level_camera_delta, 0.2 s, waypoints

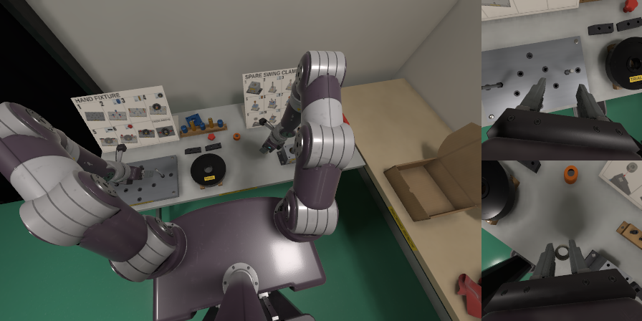R 116 745 453, -27 95 17, 54 0 84, 29. L -422 720 312, 6 92 38, 99 0 -15, 60. Base. Camera 885, 0 89 46, 100 0 0

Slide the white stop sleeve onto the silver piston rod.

R549483510501522499471 L500500500500500500500 B500500500
